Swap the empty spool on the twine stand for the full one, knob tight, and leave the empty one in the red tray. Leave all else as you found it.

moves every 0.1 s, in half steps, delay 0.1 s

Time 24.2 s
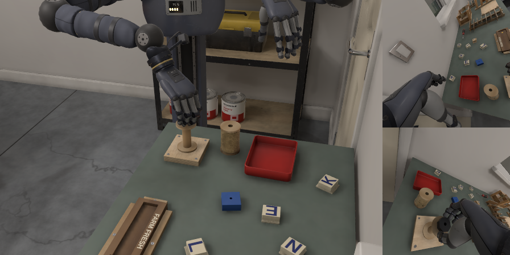C533 R490644481500600500570500428038t516521624i522575625m504575625r488571622l472573609e401589533 L547602496500600500467500595096t515512623i521394624m504394625r487393622l472396602e605585555

Rt499496500
hold
R500500497500502500500
R500500476500514500500
R501500454500526500500
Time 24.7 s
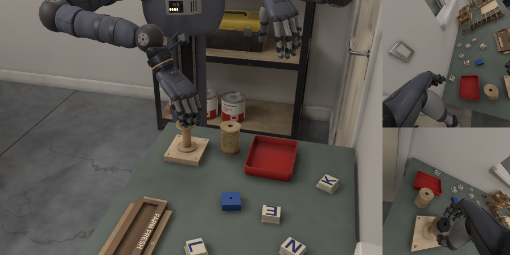C533 R490644481500600500569500428046t515516624i522577625m504577625r488578622l472580609e401589533 L547602496500600500468500595096t515512623i521394624m504394625r487393622l472396602e605585555

R505500447500532500500
R516498457500534500500t500503500i499500500
R526498474498534499500t502507500
R534498490498534499500t505508500
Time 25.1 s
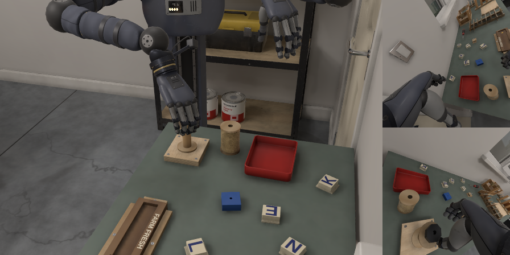C533 R491644471500600501552501415051t511511624i521577625m504577625r488578622l472580609e408588531 L547602496500600500468500595096t515512623i521394624m504394625r487393622l472396602e605585555

R535498510500534500500t508507501
R529500528500534500500t511502501
R511500540499534502500t510495501
R488502541499534502500t506491501
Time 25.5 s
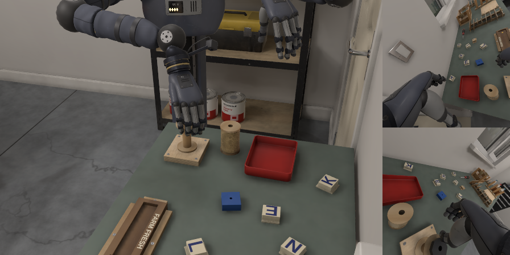C533 R497643471501600500529500404035t514526623i521577625m504577625r488578622l472580609e415587529 L547602496500600500468500595096t515512623i521394624m504394625r487393622l472396602e605585555

R469502534500534500500t501490501
R456500521500534500500t498491501
R453498504500532500500t496494500
R453500487502532501500t494497500
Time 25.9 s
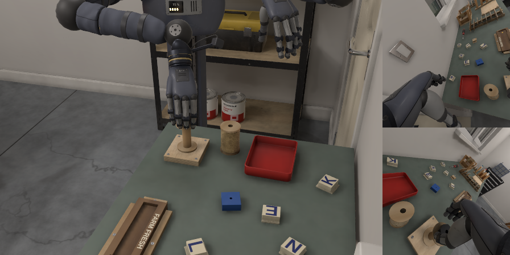C533 R492643478501600500504500400046t523516625i521577625m504577625r488578622l472580609e414586529 L547602496500600500467500595096t515512623i521394624m504394625r487393622l472396602e605585555

R462500474502534501500t493501500
R477500464500534500500t494505500
R496500463500532500500t496509500
R513500468500532500500t501511500
